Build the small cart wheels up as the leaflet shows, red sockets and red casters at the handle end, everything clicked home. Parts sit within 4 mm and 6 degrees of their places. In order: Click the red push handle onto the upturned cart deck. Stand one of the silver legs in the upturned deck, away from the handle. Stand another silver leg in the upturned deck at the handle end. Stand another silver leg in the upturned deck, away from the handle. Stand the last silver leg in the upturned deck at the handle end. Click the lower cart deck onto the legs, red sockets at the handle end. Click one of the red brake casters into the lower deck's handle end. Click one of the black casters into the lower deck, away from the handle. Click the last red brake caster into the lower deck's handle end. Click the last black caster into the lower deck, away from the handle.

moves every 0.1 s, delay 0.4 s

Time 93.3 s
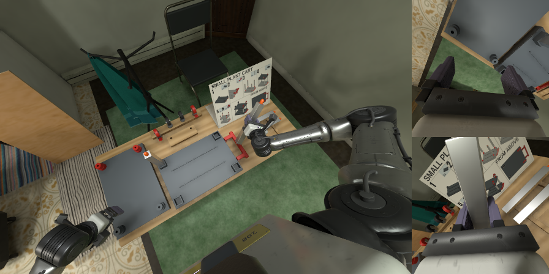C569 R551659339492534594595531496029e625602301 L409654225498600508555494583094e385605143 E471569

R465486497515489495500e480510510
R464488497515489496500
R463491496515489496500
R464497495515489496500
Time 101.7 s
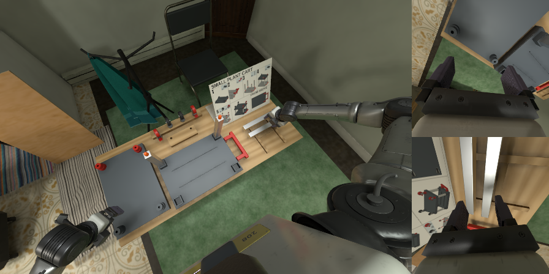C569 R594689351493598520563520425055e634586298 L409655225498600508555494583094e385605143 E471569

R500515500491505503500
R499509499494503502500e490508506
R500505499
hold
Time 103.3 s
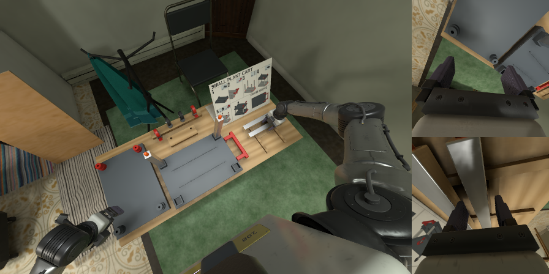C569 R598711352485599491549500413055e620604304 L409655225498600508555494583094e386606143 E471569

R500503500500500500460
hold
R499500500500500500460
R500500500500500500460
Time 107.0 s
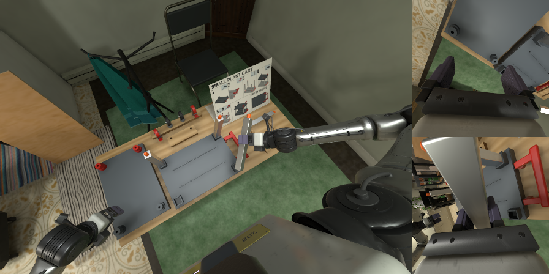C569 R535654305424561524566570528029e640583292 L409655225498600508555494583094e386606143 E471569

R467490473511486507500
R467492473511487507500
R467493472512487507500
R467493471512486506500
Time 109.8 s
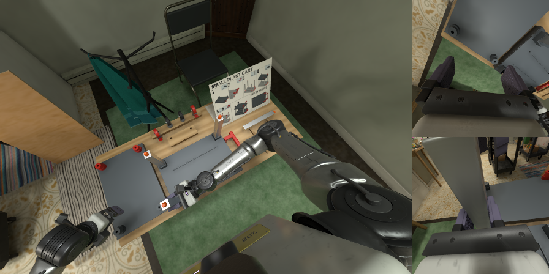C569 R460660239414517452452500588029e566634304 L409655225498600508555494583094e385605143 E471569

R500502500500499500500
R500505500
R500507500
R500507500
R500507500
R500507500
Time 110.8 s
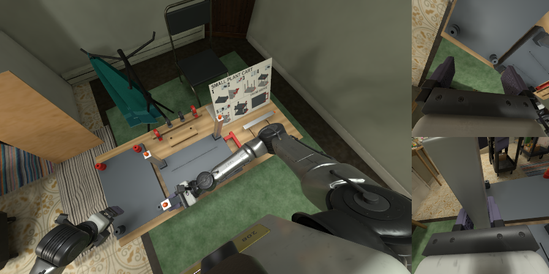C569 R459664239414517452451500587029e568637301 L408655225498600508555494583094e385605143 E471569

R500507500
R500506500
R500506500
R500507500
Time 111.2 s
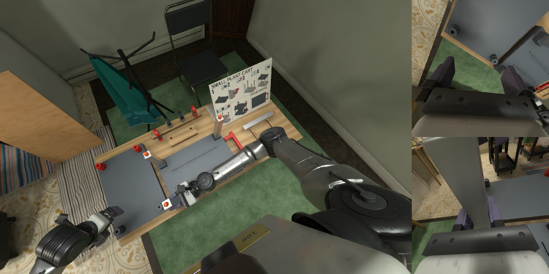C569 R460667239414517452451500587029e569639298 L408655225498600508555494583094e385605143 E471569

R500507500
R500507500
R501507500
R501509501
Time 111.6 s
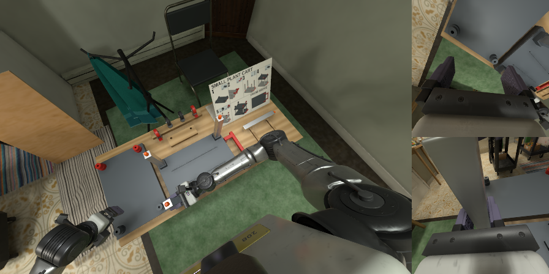C569 R459670239414517452451500587029e570641295 L408655225498600508555494583094e385605143 E471569

R501512500
R501513500
R501513500
hold
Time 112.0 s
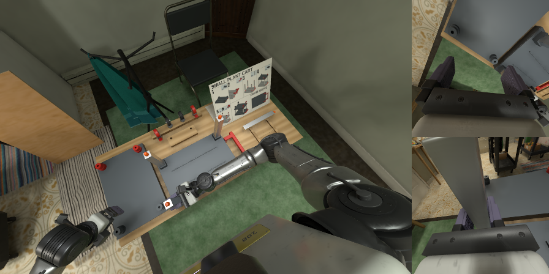C569 R459671239414517451451500587029e571642294 L408655225498600508555494583094e386606143 E471569

hold
R501501500
R501503500500500500522
R501502501
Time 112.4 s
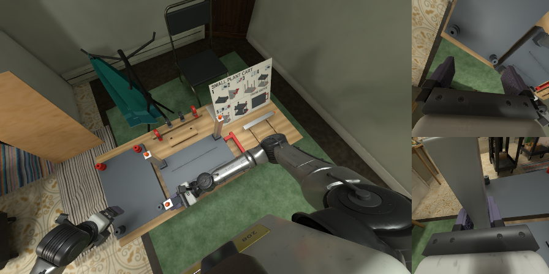C569 R459672239414517451451500587029e571643294 L408655225498600508555494583094e386606143 E471569

hold
hold
hold
hold
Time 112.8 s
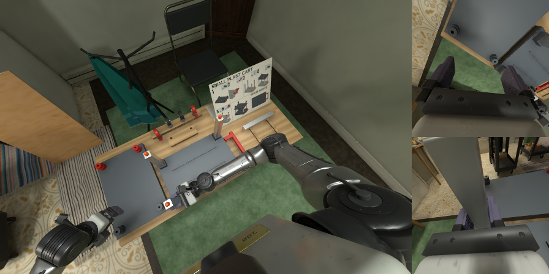C569 R459671239414517451451500587029e571642294 L409654225498600508555494583094e385605143 E471569

R502499500
R510496505
R520492511
R528489517
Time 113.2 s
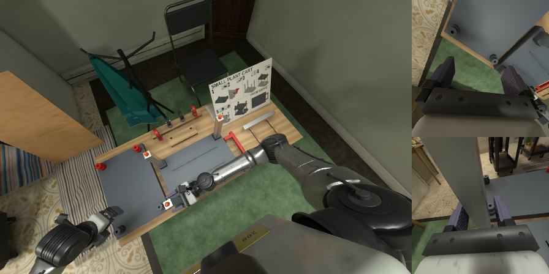C569 R460672239414517451451500587051e571643293 L408654225498600508555494583094e385605143 E471569

R532487519500501499503
R532488521496507498500
R530490522492512496500
R528493523490515495500
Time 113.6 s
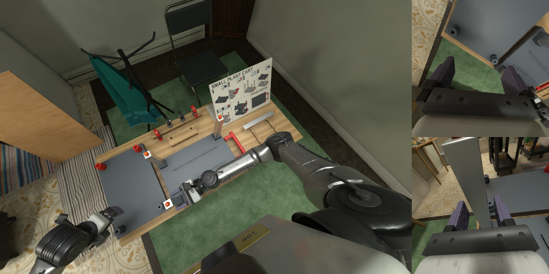C569 R467669243414517451451500587051e579639296 L408654225498600508555494583094e385605143 E471569

R526495526490516495500
R526497527490516494500
R527497527490516494500
R526498528491517495500
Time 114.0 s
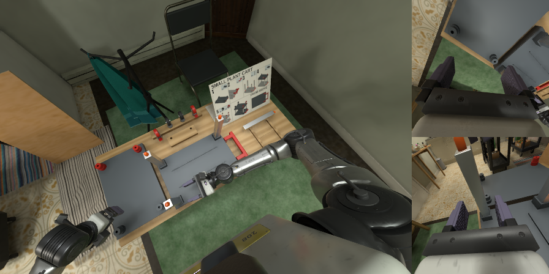C569 R480664253409518463464511593054e597634295 L409655225498600508555494583094e385605143 E471569

R526499528491517495500
R526500528490516495500
R525500530490516495500
R525501530490516494500
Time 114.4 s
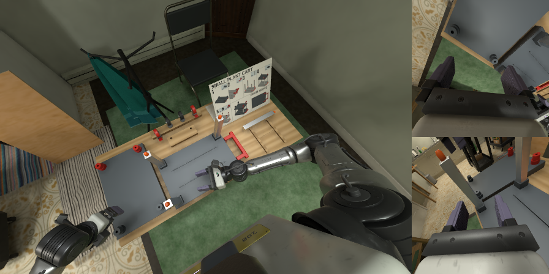C569 R492663265404522483489526596054e613630288 L409655225498600508555494583094e385605143 E471569

R525501529490516494500
R526502529490517495500
R526503529491517495500
R526503529491516495500
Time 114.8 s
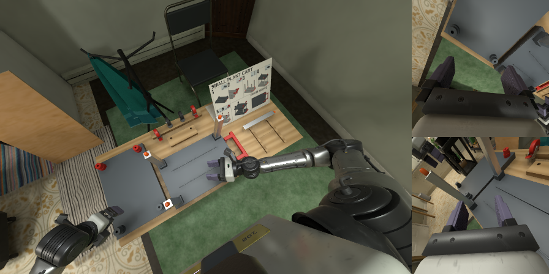C569 R503663277404529502514540590054e624624282 L409655225498600508555494583094e385605143 E471569

R526502530490516494500e514483497
R526503529490516494500e512483499
R526505528490516494500e510483502
R526505529491516495500e508482505
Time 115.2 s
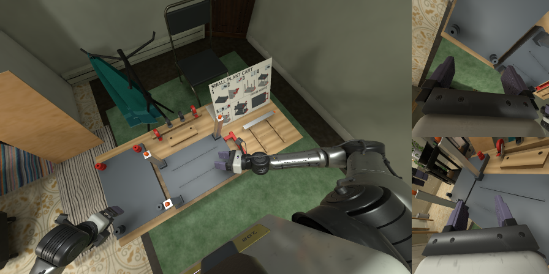C569 R514664290410538520538550577054e632617279 L408655225498600508555494583094e385605143 E471569

R526505529491516495500e507482506
R527505529490516494500e506482507
R527506529490516494500e505482508
R527506529491516494500
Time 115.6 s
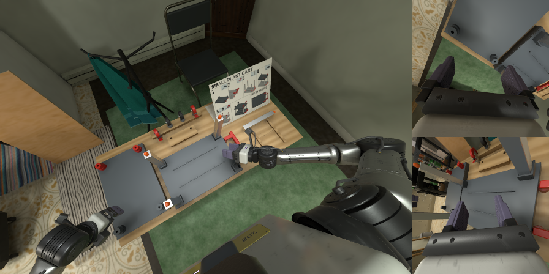C569 R525666302420549534559557558054e637610280 L408655225498600508555494583094e385605143 E471569

R526506528491516494500
R527507527490517494500
R527508527490516495500
R527508527490516494500
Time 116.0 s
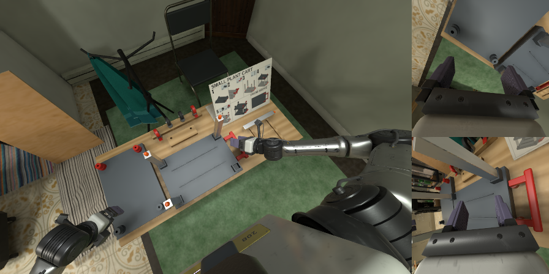C569 R537668315434561543575558534054e639602283 L409655225498600508555494583094e385605143 E471569

R527508527490516494500
R526509527490516494500
R526510527491516494500
R526510526491516494500
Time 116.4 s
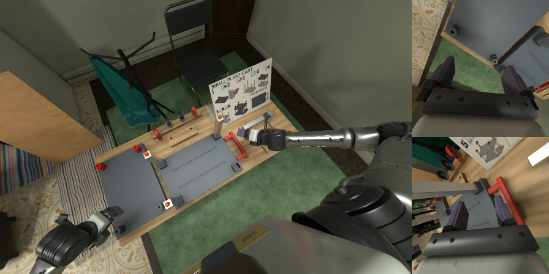C569 R548671326450573547584554506054e639596286 L409655225498600508555494583094e385606143 E471569

R527511525490516494500
R527512525490516494500
R526513525490516495500
R525514524490516495500
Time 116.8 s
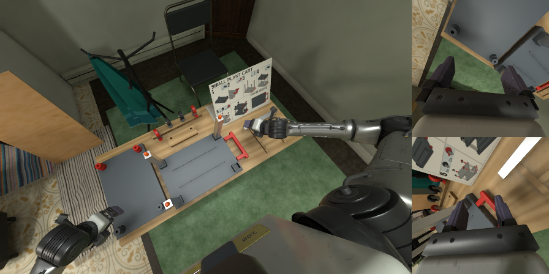C569 R560676338468583546586545478054e638594289 L408655225498600508555494583094e386606143 E471569

R525515524490516494500
R524516523490516494500
R524517522490516494500
R523520521491516494500
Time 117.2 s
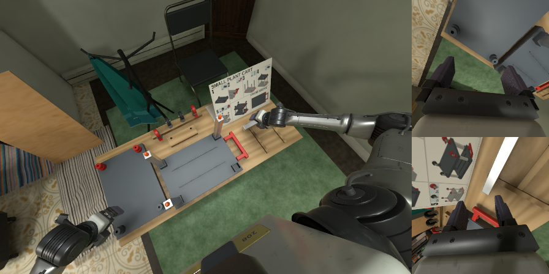C569 R571681348485591538581533452054e636596292 L409655225498600508555494583094e386606143 E471569

R522522520491516494500
R520525517491516494500
R517525514491515494500
R512523509493512495500
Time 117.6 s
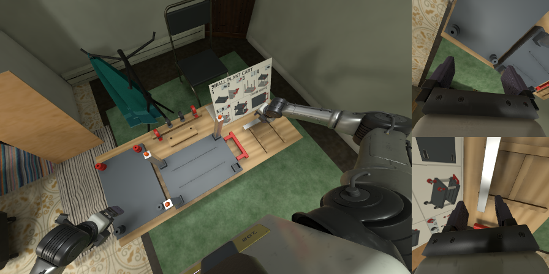C569 R582689358501597526569518430054e630603295 L409655225498600508555494583094e385606143 E471569

R507518504495509497500
R504511501497505498500
R502505501499503499500
R501502501500501499500
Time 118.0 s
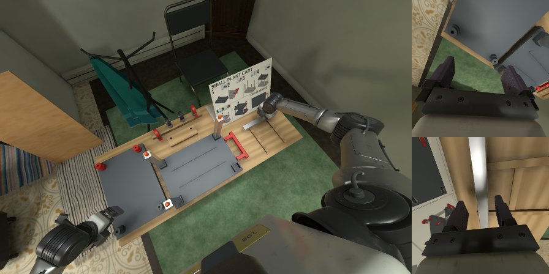C569 R589699364512599512553503415054e620612299 L408655225498600508555494583094e386606143 E471569

hold
hold
hold
R502506500
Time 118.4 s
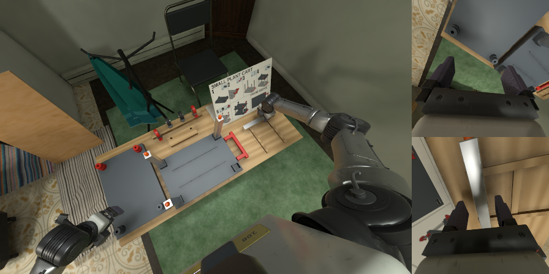C569 R590702365515599508548500412054e617614300 L409655225498600508555494583094e385606143 E471569

R503513501
R502518501
R502520502
R503519502500501500500
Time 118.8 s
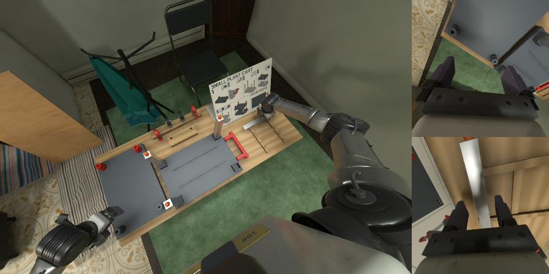C569 R590703365515599508548500413054e617615300 L409655225498600508555494583094e385606143 E471569

R503516501
R502512501
R501508501500500500460
R501504501500500500460
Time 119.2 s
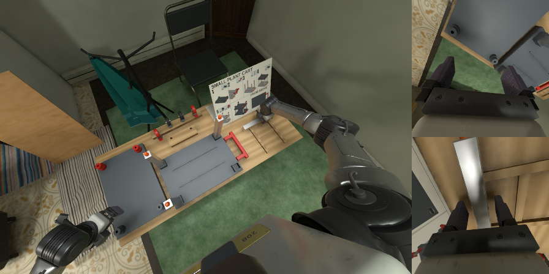C569 R591711365515599508548500412054e612620300 L408655225498600508555494583094e386606143 E471569

R501502501501500500460
hold
R500500499500500500460
R500500500500500500462
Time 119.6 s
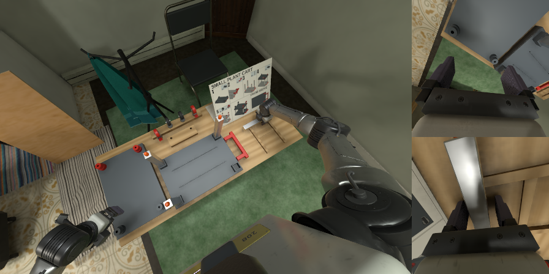C569 R592715365515599508548500412054e609622300 L408655225498600508555494583094e386606143 E471569

R500500500
hold
hold
hold
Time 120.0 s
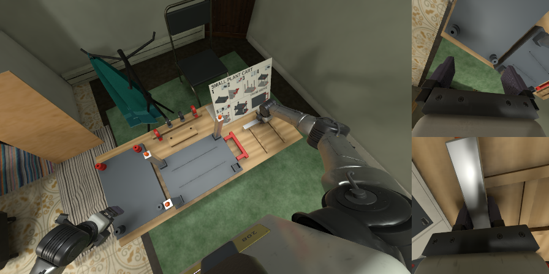C569 R592715365515599508548500412030e609622300 L408655225498600508555494583094e386606143 E471569

hold
R500492500
R500484500
R501477501501499500500
R500474501502497501500
R498472500506493504500
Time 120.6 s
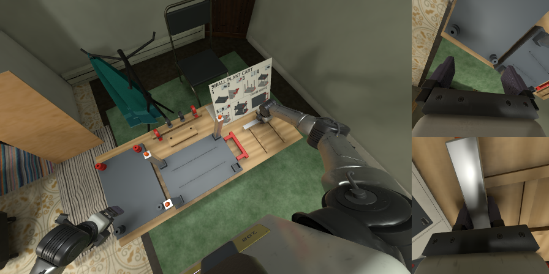C569 R592714365515599508548500412029e610621300 L408655225498600508555494583094e386606143 E471569

R497473498509489506500
R496473497511486507500
R494473496512486507500
R492473494512486507500
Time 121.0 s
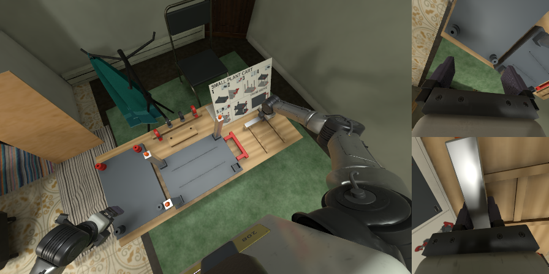C569 R592704366512598514552505415029e619614299 L408655225498600508555494583094e386606143 E471569

R492475492512487507500
R492475492512487507500
R491475491511486507500
R490476490511486506500
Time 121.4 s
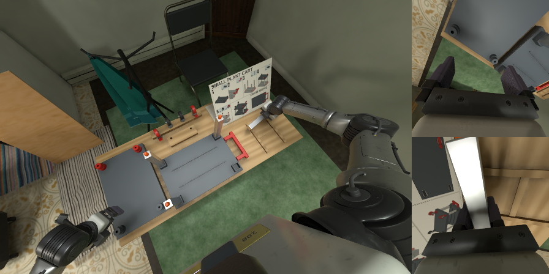C569 R589692364498595532567525430029e630604294 L408655225498600508555494583094e385606143 E471569

R490477488512487506500
R489477487512487507500
R489477487512486507500
R488479486511486507500
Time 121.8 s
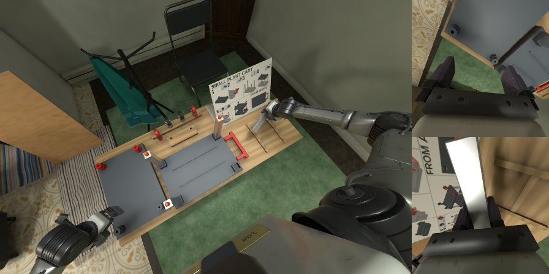C569 R585682360482587546576542450029e638593290 L408655225498600508555494583094e385606143 E471569

R488481486510487506500
R490483487509489506500
R492486489508491505500
R492488490507492504500
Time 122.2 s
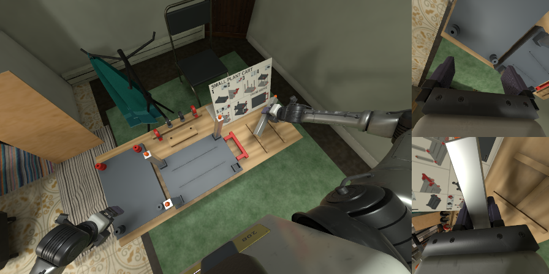C569 R580672354464575555578556474029e643583287 L409655225498600508555494583094e386606143 E471569

R491488490507492504500e505498492
R491488489508491504500e507504486
R491488488508491505500e509514477
R491487487509491505500
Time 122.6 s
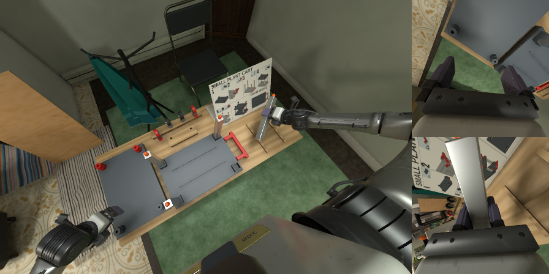C569 R576666349450566557577564493029e645579285 L409655225498600508555494583094e385606143 E471569

R489485484510489506500
R488484481512487506500
R487484479512487507500
R485484479512487507500
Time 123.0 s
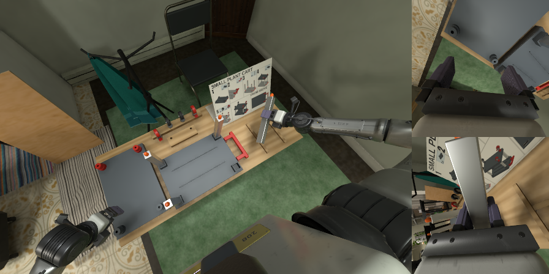C569 R572660344439555557572569511029e649584276 L408655225498600508555494583094e385606143 E471569

R484485479512486507500
R485485478512486507500
R485486477512486507500
R485488477512486507500
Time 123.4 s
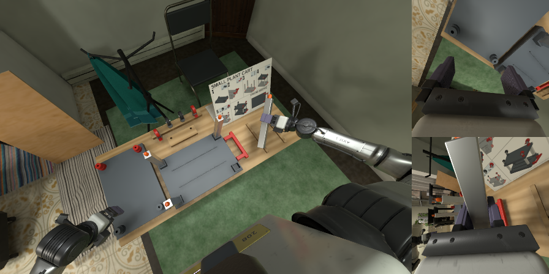C569 R567654335424540552561571536029e649605252 L409655225498600508555494583094e386606143 E471569

R485489477512486507500
R485489476512487507500
R485491475511487507500
R485492475511486507500
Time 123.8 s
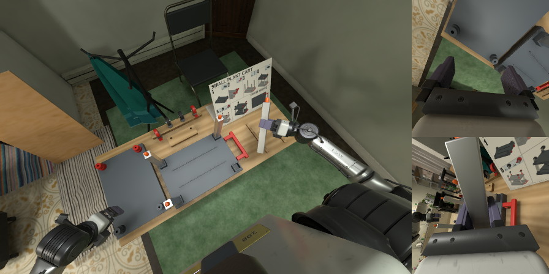C569 R560648325411523540544567559029e641621237 L409655225498600508555494583094e386606143 E471569

R485493475512486507500
R485494475512486507500
R486496475511486506500
R486497475512486506500
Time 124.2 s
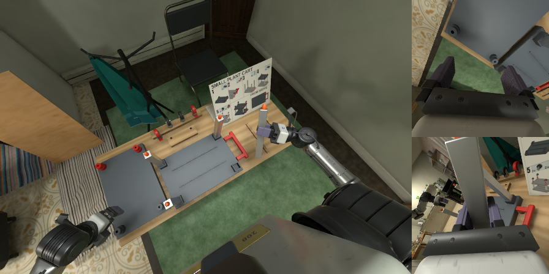C569 R554644315403508524524559577029e634629231 L408655225498600508555494583094e386606143 E471569

R486499474512486507500
R486501474511486507500
R486502474511487506500
R487504475512487506500
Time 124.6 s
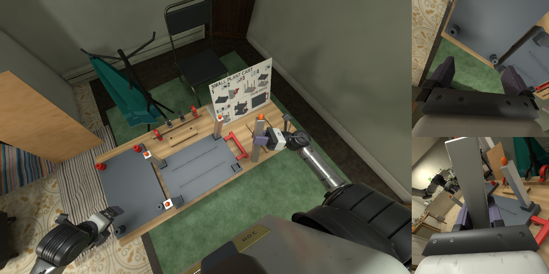C569 R548642304400496504502545590029e628634228 L409655225498600508555494583094e386606143 E471569

R488508476512486507500
R489512478512486507500
R490517481512486506500
R493520485511487505500
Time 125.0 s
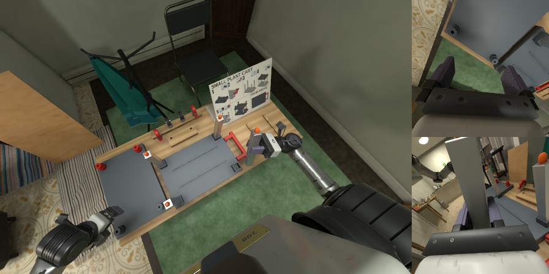C569 R542643293402487483480528594029e624638228 L409655225498600508555494583094e386606143 E471569

R497522490510488505500
R499522494508491504500
R499517498504495502500
R500511499
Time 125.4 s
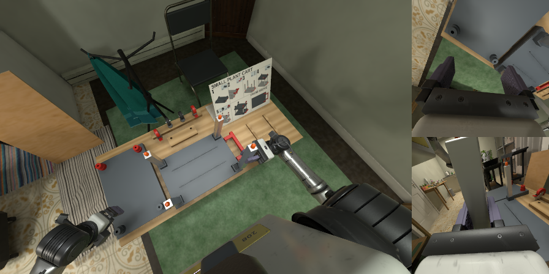C569 R538650284409483461459508591029e619643232 L408655225498600508555494583094e386606143 E471569

R500506500
R500503500
hold
hold
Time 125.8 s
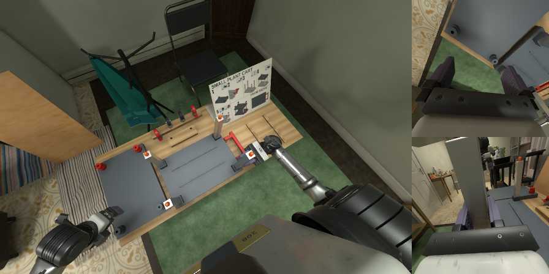C569 R537657283414483452451500587029e615645236 L408655225498600508555494583094e386606143 E471569

R500489500501501499500
R499481499502502498500
R499485499502501498500
R500495499502499499500
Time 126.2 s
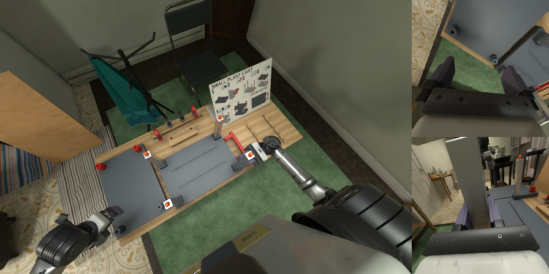C569 R537658283414483452451500587029e615645236 L408655225498600508555494583094e386606143 E471569

R500502499
R499505500
R499504500
R500502500
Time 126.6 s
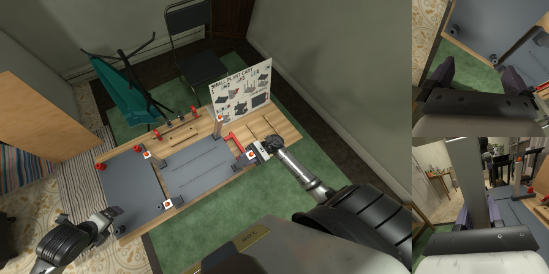C569 R537653282413486452452499588029e618644235 L409655225498600508555494583094e385606143 E471569

hold
hold
hold
R500501500
